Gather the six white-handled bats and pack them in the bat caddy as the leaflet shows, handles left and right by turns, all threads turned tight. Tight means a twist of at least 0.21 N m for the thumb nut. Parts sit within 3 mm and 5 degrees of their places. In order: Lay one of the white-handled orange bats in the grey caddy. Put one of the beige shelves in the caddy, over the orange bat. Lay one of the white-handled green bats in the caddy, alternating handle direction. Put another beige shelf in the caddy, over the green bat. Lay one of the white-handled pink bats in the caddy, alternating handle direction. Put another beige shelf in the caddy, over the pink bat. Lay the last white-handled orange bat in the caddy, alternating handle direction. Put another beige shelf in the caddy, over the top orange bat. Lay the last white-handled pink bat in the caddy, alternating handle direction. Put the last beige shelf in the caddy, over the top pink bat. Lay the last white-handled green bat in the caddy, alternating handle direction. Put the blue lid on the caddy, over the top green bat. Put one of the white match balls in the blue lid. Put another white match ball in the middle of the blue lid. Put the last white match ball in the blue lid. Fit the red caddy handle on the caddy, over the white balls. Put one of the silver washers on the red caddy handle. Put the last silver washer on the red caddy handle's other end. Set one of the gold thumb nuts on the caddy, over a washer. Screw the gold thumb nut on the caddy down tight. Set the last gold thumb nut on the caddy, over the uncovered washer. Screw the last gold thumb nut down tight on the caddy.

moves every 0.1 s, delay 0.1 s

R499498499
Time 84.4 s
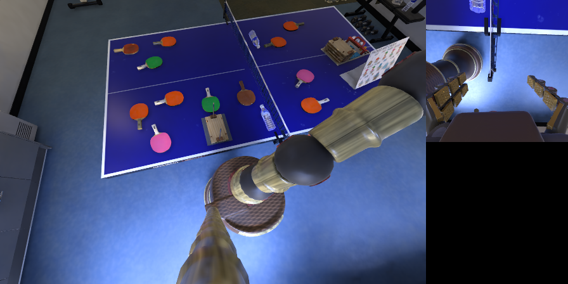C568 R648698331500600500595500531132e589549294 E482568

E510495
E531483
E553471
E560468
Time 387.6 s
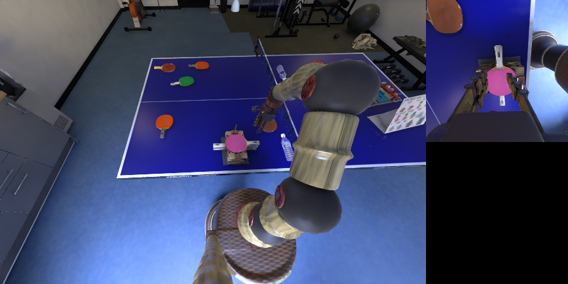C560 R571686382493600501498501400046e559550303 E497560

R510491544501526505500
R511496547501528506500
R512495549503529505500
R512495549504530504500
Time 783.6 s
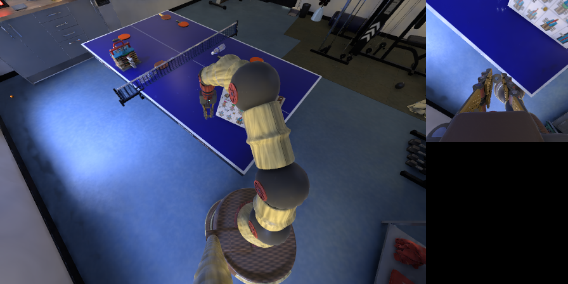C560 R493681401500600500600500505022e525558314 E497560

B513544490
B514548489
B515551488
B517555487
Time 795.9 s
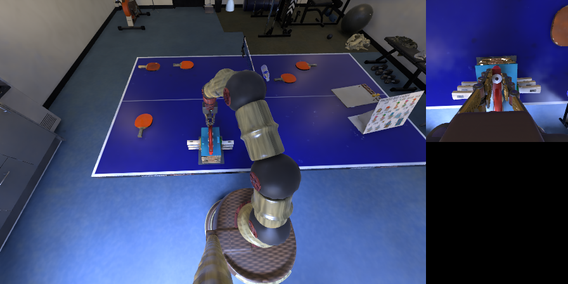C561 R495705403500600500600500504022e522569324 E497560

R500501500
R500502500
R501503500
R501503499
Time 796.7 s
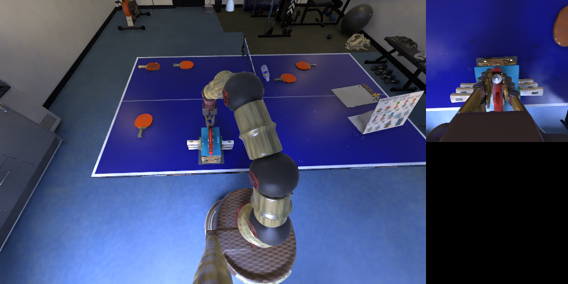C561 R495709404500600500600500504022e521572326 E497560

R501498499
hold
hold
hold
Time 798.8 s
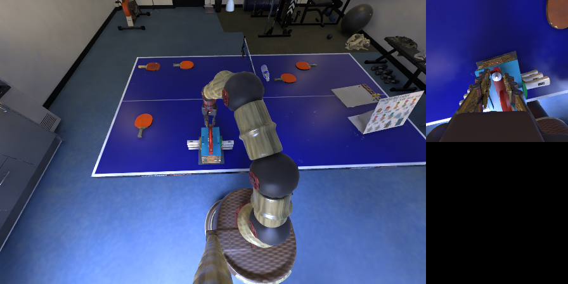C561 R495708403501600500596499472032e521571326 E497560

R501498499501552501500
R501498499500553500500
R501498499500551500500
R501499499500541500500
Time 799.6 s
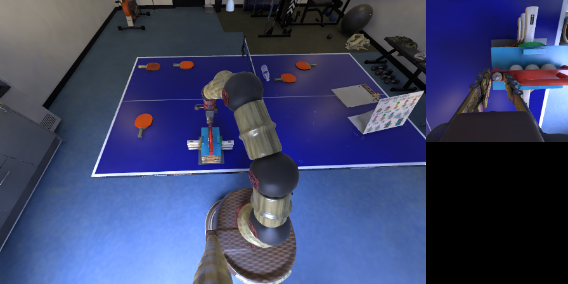C561 R495708403501600500504500400032e521572326 E497560

hold
R501498500
R501499501
R501499501
R501498501
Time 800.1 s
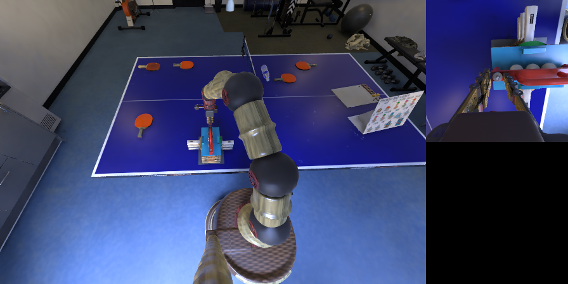C561 R495708404501600500504500400032e521572326 E497560

R501498501
hold
hold
hold
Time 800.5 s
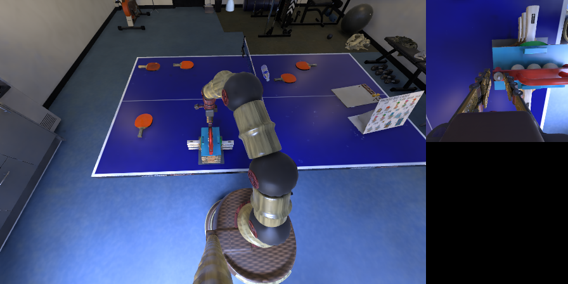C561 R495708404501600500504499400032e521572326 E497560

R501498498
R501498497
R501498496
R501498495
hold
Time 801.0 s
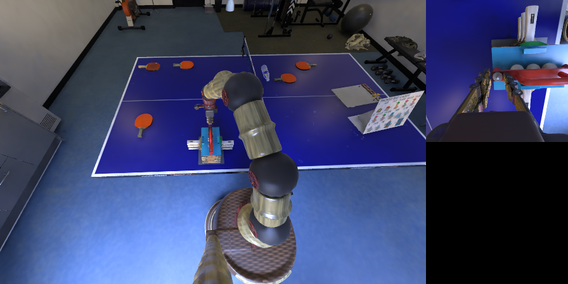C561 R495708404501600500504500400032e521572326 E497560

hold
hold
R501491499
R501483499
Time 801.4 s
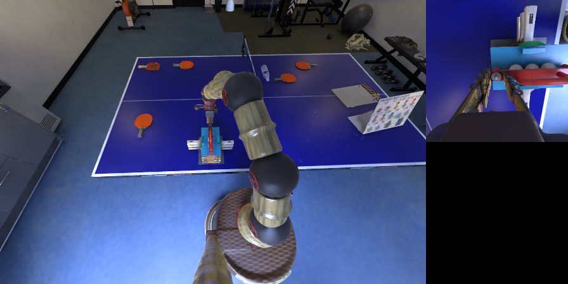C561 R495708403501600500504500400032e521572326 E497560

R501476499
R502471498
R502462499
R504458499
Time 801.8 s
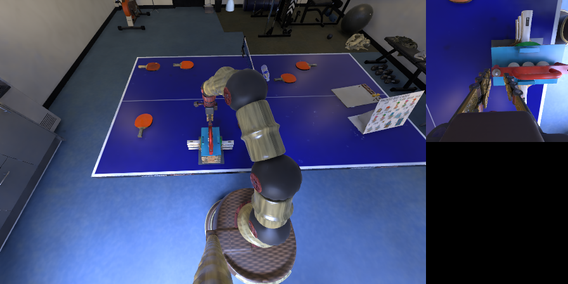C561 R495700403501600500504500400032e523567322 E497560

R512461498500500500500
R523470496
R537482495500499500500
R547491493500498500500
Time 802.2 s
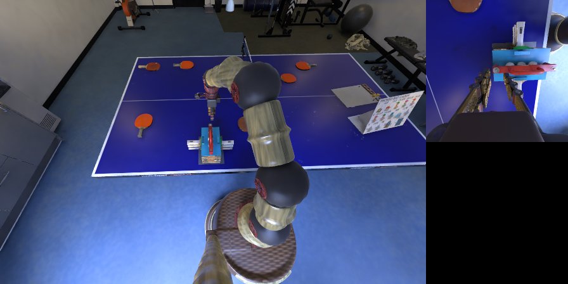C561 R500684403500600500504500400032e527559316 E497560

R553496492
R555497492500498500500
R555497492
R554497492499498499500
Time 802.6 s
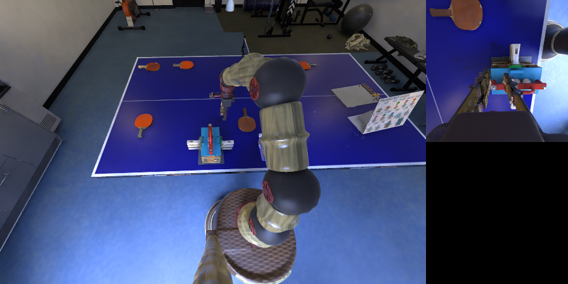C561 R521682400500600501507501400032e536554312 E497560

R554498492499498499500
R555498493500498499500
R555497492500498499500
R555497492500498499500
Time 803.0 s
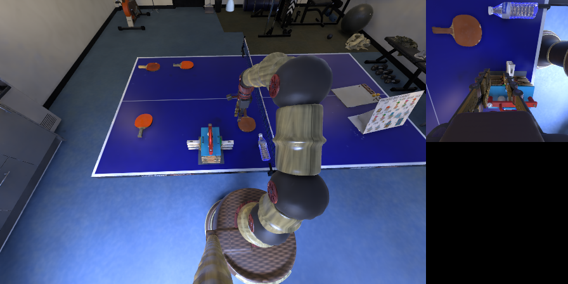C561 R544682397500600500510500400032e546552310 E497560

R555497492
R555498492500498499500
R555497492
R554497492500498499500
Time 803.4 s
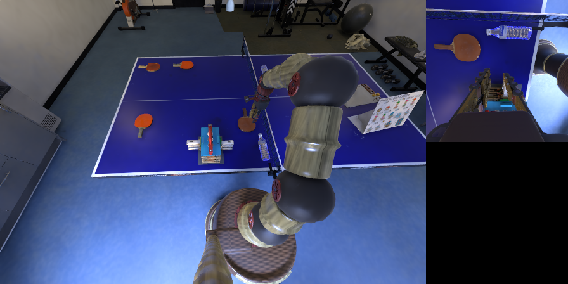C560 R567681394500600500513500401032e555551308 E497560

R554497492
R554498492500498499500
R554497493500498499500
R553497492500498499500
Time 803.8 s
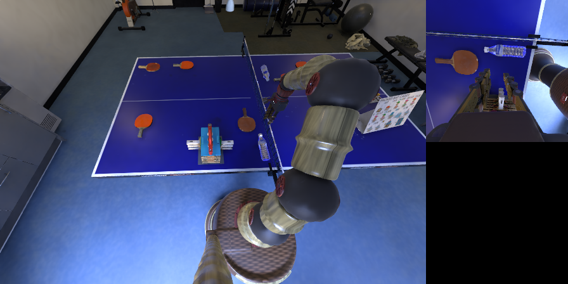C560 R591681391499600500515501401032e565552307 E497560

R553497492
R553497492500498499500
R553498492
R553497492500498499500
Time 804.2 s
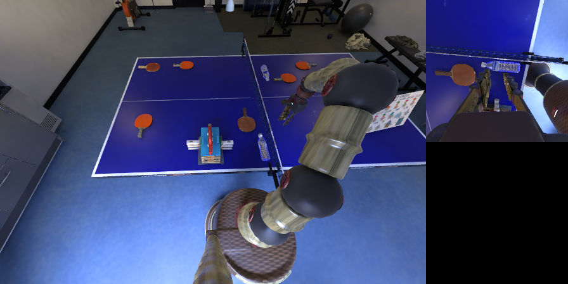C560 R614680389499600500518501402032e575555307 E497560

R553497492500498499500
R553497492500498499500
R552497492
R552497492500498499500
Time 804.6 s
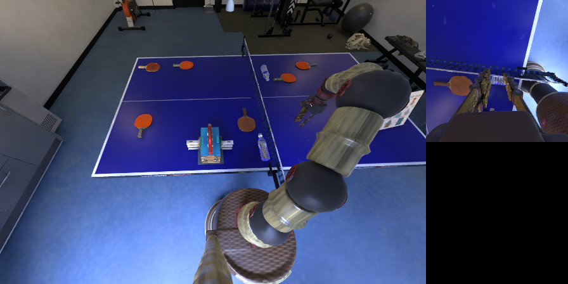C560 R637680386499600500521500402032e586559308 E497560

R553496493
R552497492500498499500
R547497493
R540498493500499499500
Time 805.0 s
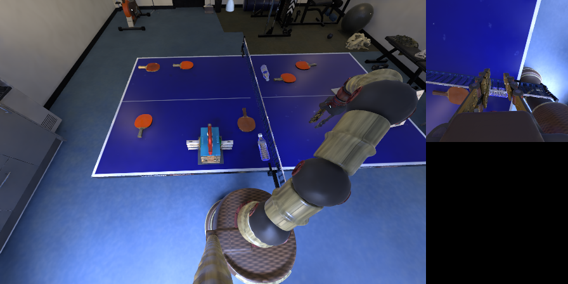C560 R660679383499600500524500403032e598566309 E497560

R529497495
R518497496501499499500
R507497498
hold
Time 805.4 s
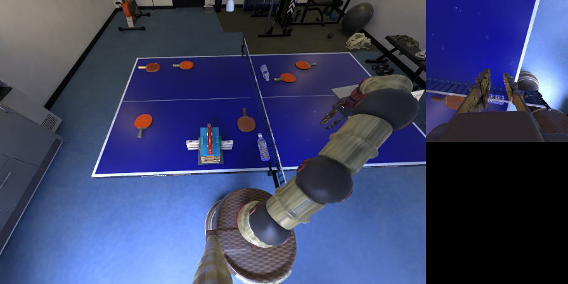C561 R673679381499600500525501403032e605572309 E497560

hold
hold
hold
hold
hold
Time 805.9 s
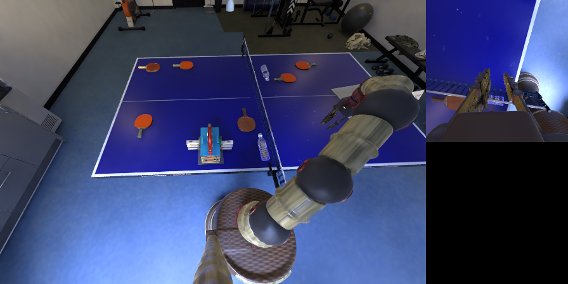C560 R674679381500600501525501403032e605572309 E497560

R497498498
hold
R498497499
hold
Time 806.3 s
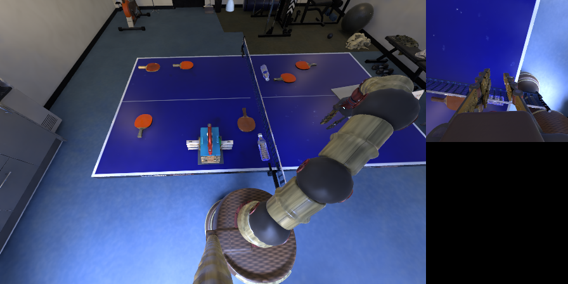C560 R674679381500600501525501403032e605571309 E497560

R499498499
B497498500
B487494499
B475488498
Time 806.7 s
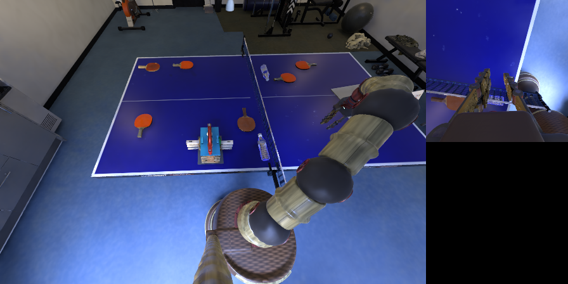C561 R674679380500600500525501403032e605571309 E497560

R501497494500500500500 B466484497
B461481497
B461481497
B467484498
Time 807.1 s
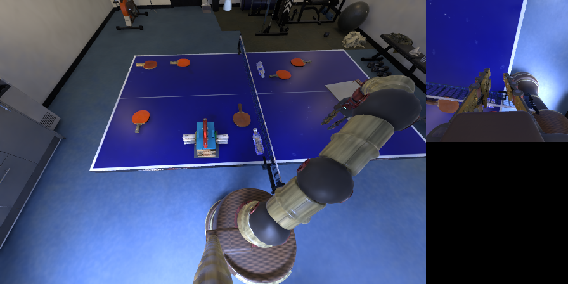C560 R675679380500600500525500403032e604571311 E497560

B478490498
B490495499
B498497500
B500496501
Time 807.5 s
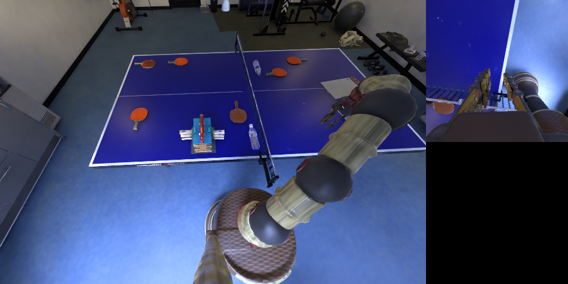C560 R673679383500600500525500403032e604572312 E497560

R501498497 B499494502
B498491503
B497488503
B496486503
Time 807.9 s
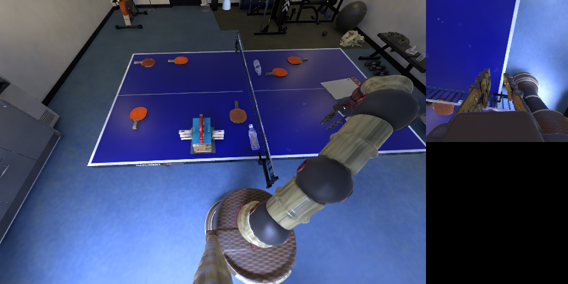C561 R675679381500600500525500403032e605572309 E497560

B495483504
B494480505
B494478506
B494475506
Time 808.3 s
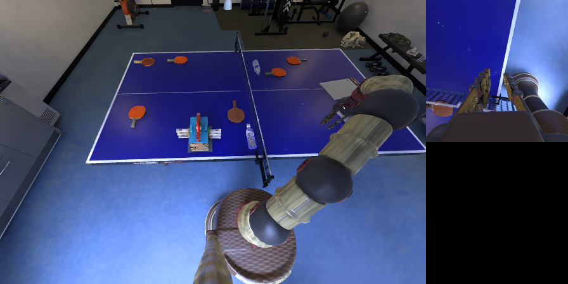C561 R674679381500600500525500403032e605572310 E497560

B493472507
B492470507
B491469508
B490466508
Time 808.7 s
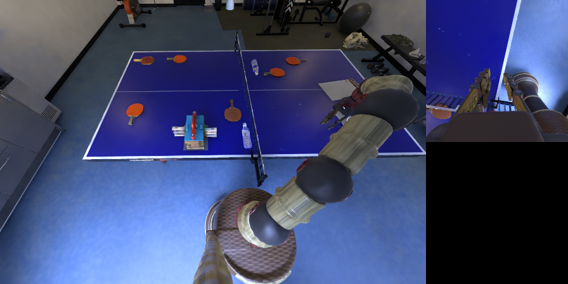C561 R674679381500600500525500403032e604572310 E497560

B490464509
B490462509
B489460509
B488458510
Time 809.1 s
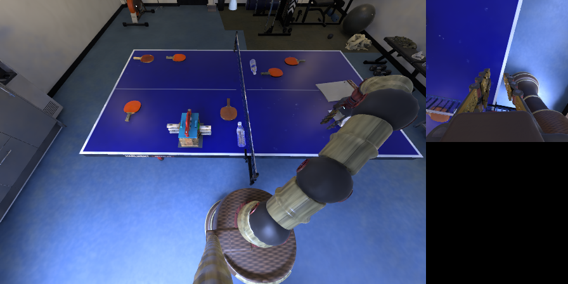C560 R674679381500600500525500403032e604572310 E497560

B488456511
B488455511
B488454511
B487452512
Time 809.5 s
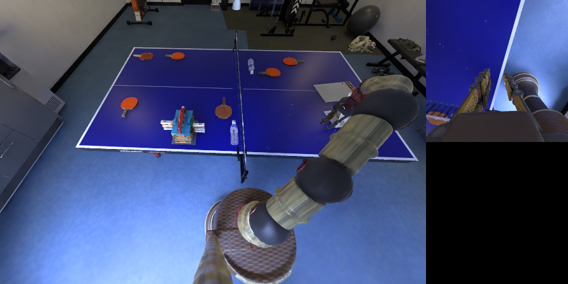C560 R674679381500600500525500403032e603572310 E497560

B487451512
B487450512
B486449512
B486448513
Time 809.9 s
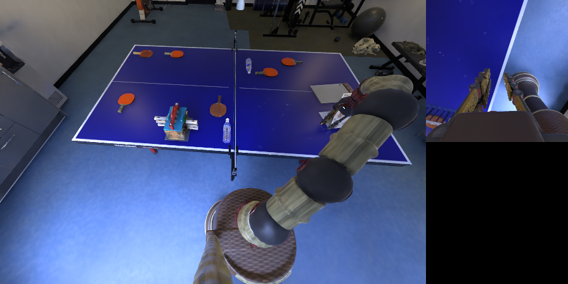C560 R674679381500600500525500403032e603572310 E497560

B486447513
B486446513
B485446513
B485446513
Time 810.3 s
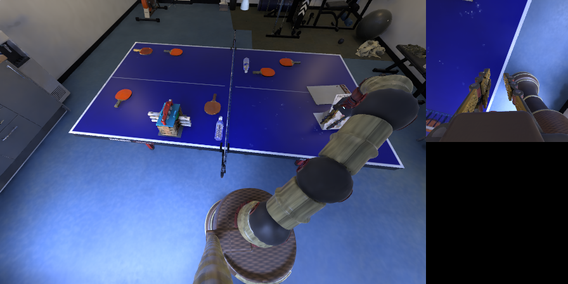C560 R674679381500600500525500403032e603572310 E497560

B485446513
B486445513
B486445514
B486446514
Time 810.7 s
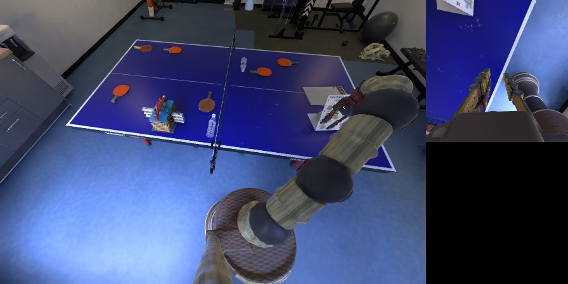C560 R674679381500600500525500403032e603571310 E497560

B485447513
B485447513
B486447513
B486448512
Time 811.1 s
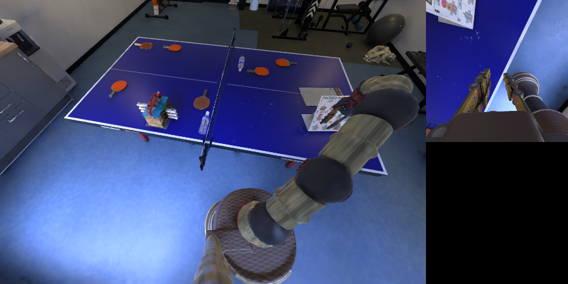C560 R674679381500600500525500403032e603571310 E497560

B486449512
B487450512
B487451512
B487452512
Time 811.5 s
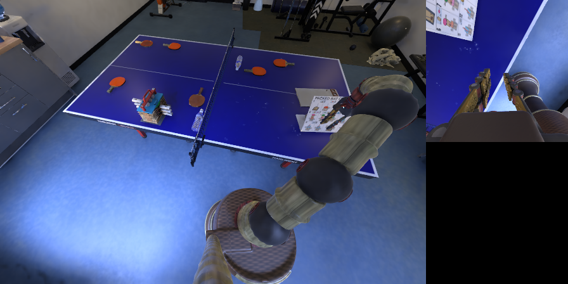C560 R674679381500600500525500403032e602572310 E497560

B488454511
B488456511
B488457511
B489458510
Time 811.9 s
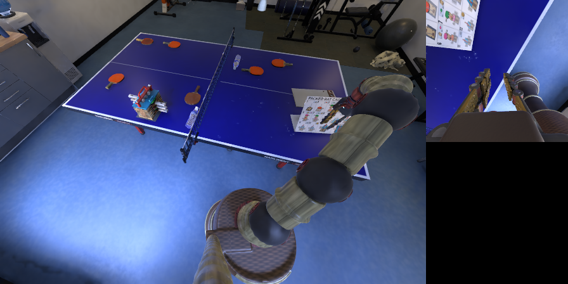C560 R674679381500600500525500403032e603571310 E497560

B490460509
B490463509
B490465509
B491466508
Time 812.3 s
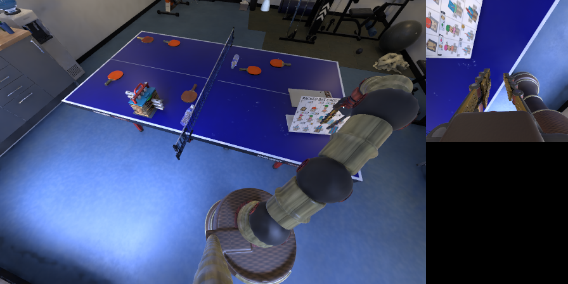C560 R674679381500600500525500403032e603572310 E497560

B491468508
B492471507
B493474506
B493476506
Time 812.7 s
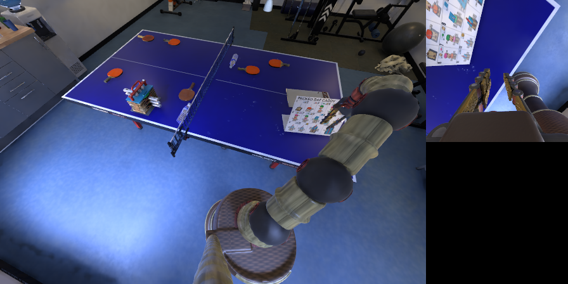C560 R674679381500600500525500403032e603571310 E497560

B494478506
B495481505
B496484504
B496486503
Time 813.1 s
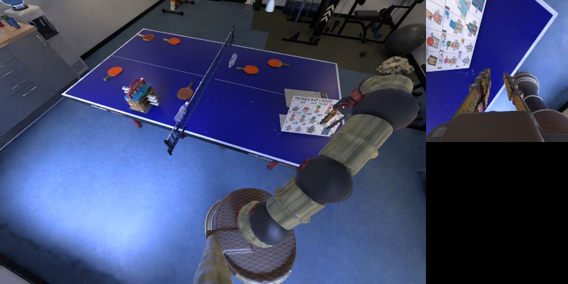C560 R674679381500600500525500403032e604571310 E497560

B497488503
B497491502
B498494501
hold
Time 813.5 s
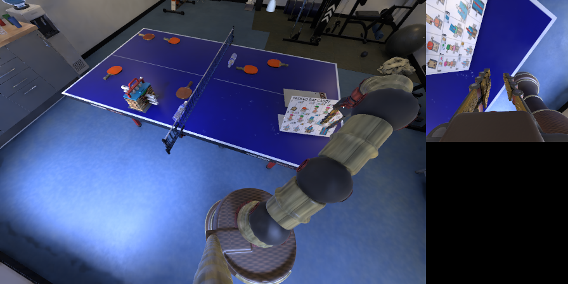C560 R674679381500600500525500403032e604571310 E497560

hold
hold
B500499500
B499498501
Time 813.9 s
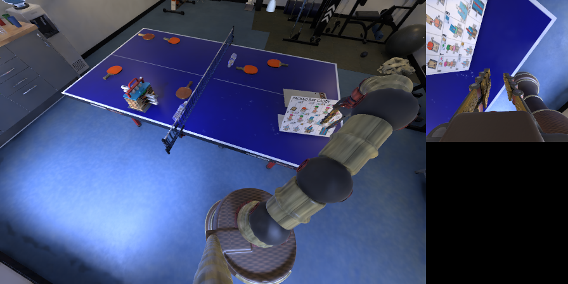C560 R674679381500600500525500403032e605571310 E497560

B498495501
B498492502
B497490502
B496487503
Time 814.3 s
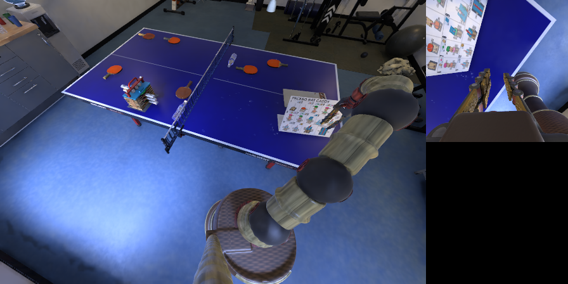C560 R674679381500600500525500403032e605572310 E497560

B495484504
B495481504
B494479505
B493476506
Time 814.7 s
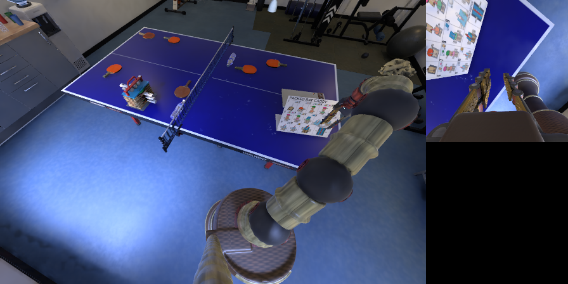C560 R674679381500600500525500403032e605572310 E497560

B492473506
B491471506
B491469507
B490467508
